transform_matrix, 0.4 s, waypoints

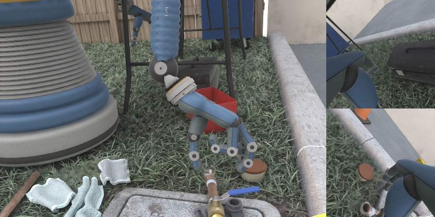R 351 -738 94, -15 -21 -97, 78 -63 1, 94, tips 27 16 198, 42 135 200, 11 138 200, -18 65 107. L 654 289 312, 0 0 -100, -100 0 0, 154, tips 26 17 196, 37 -167 198, 7 -168 200, -22 -169 194. Camera -120 -1336 561, 43 83 -35, 87 -48 -8
right matrix: 0.610 0.778 -0.151 0.351 0.750 -0.628 -0.206 -0.738 -0.255 0.013 -0.967 0.094; gripper: 0.094; thumb: 0.027 0.016 0.198; index: 0.042 0.135 0.200; middle: 0.011 0.138 0.200; ring: -0.018 0.065 0.107
left matrix: 0.001 -1.000 -0.001 0.654 -1.000 -0.001 0.002 0.289 -0.002 0.001 -1.000 0.312; gripper: 0.154; thumb: 0.026 0.017 0.196; index: 0.037 -0.167 0.198; middle: 0.007 -0.168 0.200; ring: -0.022 -0.169 0.194

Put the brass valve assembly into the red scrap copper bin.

right matrix: 0.518 0.834 -0.193 0.326 0.782 -0.552 -0.288 -0.740 -0.346 -0.002 -0.938 0.088; gripper: 0.079; thumb: 0.027 0.022 0.198; index: 0.042 0.125 0.200; middle: 0.011 0.125 0.200; ring: -0.018 0.065 0.106
left matrix: 0.000 -1.000 -0.002 0.654 -1.000 0.000 0.002 0.289 -0.002 0.002 -1.000 0.312
